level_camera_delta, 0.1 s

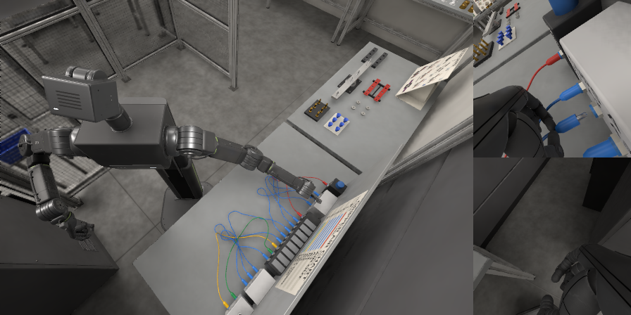R -625 1022 146, 70 71 7, -51 58 -64, 10, tips 14 23 91, 14 55 92, 6 37 62, -8 34 55, -18 33 50. L 402 1107 361, 1 98 -19, -56 -15 -82, 0, tips 13 -32 90, 16 -45 92, 6 -38 54, -8 -35 49, -18 -35 44. Base. Camera 1160, 2 89 46, 100 -2 0

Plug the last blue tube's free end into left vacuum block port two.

R500500500500500500499t500500500i500500500m500500500r500501499l499500500 L504500497499502499500t501496498i501504498m500500500r500500500l501500499 B500500500
